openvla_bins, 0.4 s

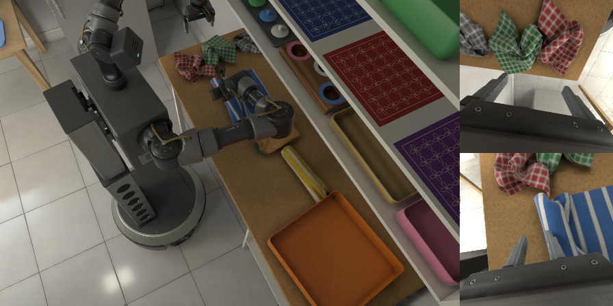R -53 -269 1540, -26 -6 96, 89 -40 22, 38. L -138 -573 1546, -6 34 94, -93 33 -18, 110. Base. Camera 2175, 2 -44 -90

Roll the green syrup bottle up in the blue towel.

142 122 132 128 128 128 87 128 128 128 128 128 128 254 128 128 128
